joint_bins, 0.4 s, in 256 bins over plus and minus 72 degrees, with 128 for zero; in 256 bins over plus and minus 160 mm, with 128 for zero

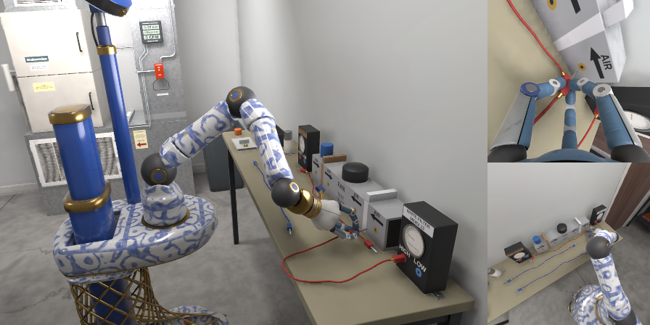R joints -1 50 -54 111 -62 -66 116, 597 -262 58, 81 6 -59, 36 -84 41, 9, tips 0 -14 147, 7 4 145, -11 10 146. Torso joints 463. Base. Camera 165 -1058 610, 15 92 -36, 98 -18 -5

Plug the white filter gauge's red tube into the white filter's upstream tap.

128 125 124 139 127 121 120 9 128 126 129 130 129 129 126 128 129 128 128 128 128
